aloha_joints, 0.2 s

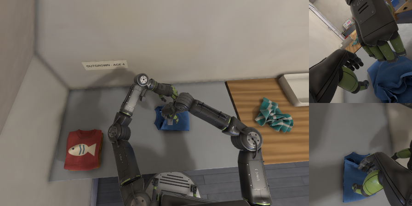R joints 104 -5 -85 66 98 -83 7, 453 130 142, -14 -33 -93, 39 85 -36, 42, tips 15 18 124, 21 75 125, 4 75 125, -12 76 122, -27 78 109. L joints 81 33 -56 56 120 -87 -66, 575 156 141, 1 -34 -94, 0 94 -34, 42, tips 15 -18 124, 21 -75 126, 4 -75 126, -13 -76 122, -27 -77 109. Torso joints 262. Base. Camera 138 180 920, 46 7 -89, 16 -99 0
[1.408, 0.583, -0.982, 0.977, 2.092, -1.514, -1.151, 0.43, 0.015, -0.018, 0.124, 0.021, -0.075, 0.126, 0.004, -0.075, 0.126, -0.013, -0.076, 0.122, -0.027, -0.077, 0.109, 1.807, -0.087, -1.486, 1.156, 1.719, -1.445, 0.119, 0.43, 0.015, 0.018, 0.124, 0.021, 0.075, 0.125, 0.004, 0.075, 0.125, -0.012, 0.076, 0.122, -0.027, 0.078, 0.109, 0.262, 0.000, 0.000, 0.000]

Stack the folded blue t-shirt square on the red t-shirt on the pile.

[1.448, 0.548, -1.014, 0.950, 2.052, -1.527, -1.129, 0.44, 0.015, -0.018, 0.124, 0.021, -0.076, 0.125, 0.004, -0.076, 0.125, -0.013, -0.076, 0.121, -0.028, -0.077, 0.109, 1.822, 0.022, -1.496, 1.333, 1.693, -1.395, 0.318, 0.44, 0.015, 0.018, 0.124, 0.021, 0.075, 0.125, 0.004, 0.075, 0.125, -0.012, 0.076, 0.122, -0.028, 0.077, 0.110, 0.262, 0.000, 0.000, 0.000]
